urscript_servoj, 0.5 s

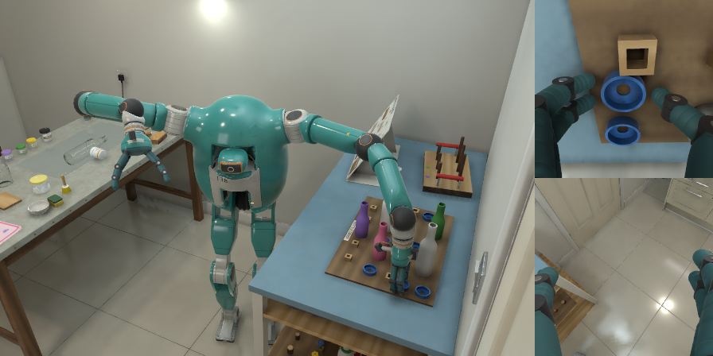R joints 115 88 -74 119 -95 60 -46, 532 -201 349, 72 27 -65, 35 -94 0, 126, tips 0 -75 146, 12 74 147, -12 74 147. L joints 91 74 -105 50 -68 66 146, 542 588 27, 5 11 -99, -90 43 0, 55, tips 0 36 146, 12 -36 147, -12 -36 147. Torso joints 466. Base. Camera 1626 292 1037, -85 -9 -51, -10 99 -1
servoj([2.0110, 1.5428, -1.2916, 2.0770, -1.6560, 1.0408, -0.7949]) # right
rq_move(0) # right
set_thumb([0.000, -0.075, 0.146]) # right
set_index([0.012, 0.074, 0.147]) # right
set_middle([-0.012, 0.074, 0.147]) # right
servoj([1.5965, 1.3001, -1.8240, 0.8781, -1.1798, 1.1599, 2.5496]) # left
rq_move(144) # left
set_thumb([0.000, 0.036, 0.146]) # left
set_index([0.012, -0.036, 0.147]) # left
set_middle([-0.012, -0.036, 0.147]) # left
set_torso([0.466])
set_base([0.000, 0.000, 0.0000])

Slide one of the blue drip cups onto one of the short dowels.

rq_move(174) # left
set_thumb([0.000, 0.027, 0.146]) # left
set_index([0.012, -0.027, 0.147]) # left
set_middle([-0.012, -0.028, 0.147]) # left
